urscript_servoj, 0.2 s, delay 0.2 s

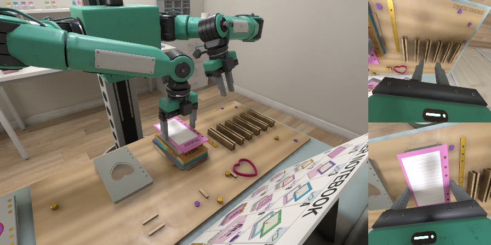R joints 101 23 -106 97 -82 77 -108, 578 -52 84, 0 0 -100, 0 100 0, 96. L joints 91 36 -83 111 75 -102 70, 579 158 165, 27 19 -94, 0 98 19, 28. Torso joints 551. Base. Camera 996 -348 449, -67 50 -55, 60 80 0
servoj([1.7588, 0.4002, -1.8552, 1.6919, -1.4275, 1.3418, -1.8918]) # right
rq_move(32) # right
servoj([1.5938, 0.6299, -1.4547, 1.9388, 1.3072, -1.7886, 1.2295]) # left
rq_move(189) # left
set_torso([0.551])
set_base([0.000, 0.000, 0.0000])

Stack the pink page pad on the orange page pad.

servoj([1.7609, 0.3998, -1.8571, 1.6928, -1.4263, 1.3410, -1.8890]) # right
rq_move(55) # right
servoj([1.5024, 0.7361, -1.3560, 1.8401, 1.5413, -1.7459, 1.4083]) # left
